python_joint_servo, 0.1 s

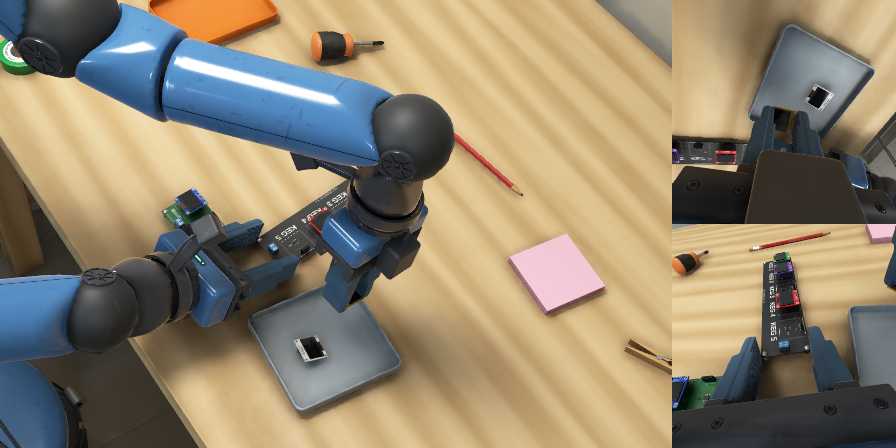R joints -39 18 58 64 -23 109, 522 243 868, 43 81 -40, 88 -47 0, 49. L joints 1 38 56 7 -102 -27, 624 204 912, -13 -12 -98, -44 -88 16, 22. Torso joints 744. Camera 761 -370 1844, -15 56 -81, 93 35 7
right.servo_j([-0.679, 0.308, 1.009, 1.111, -0.408, 1.895])
right.gripper.move(0.049)
left.servo_j([0.025, 0.669, 0.973, 0.115, -1.775, -0.479])
left.gripper.move(0.022)
torso.move(0.744)

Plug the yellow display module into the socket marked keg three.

right.servo_j([-0.679, 0.308, 1.007, 1.112, -0.407, 1.894])
right.gripper.move(0.040)
left.servo_j([0.062, 0.646, 1.023, 0.070, -1.799, -0.182])
left.gripper.move(0.013)
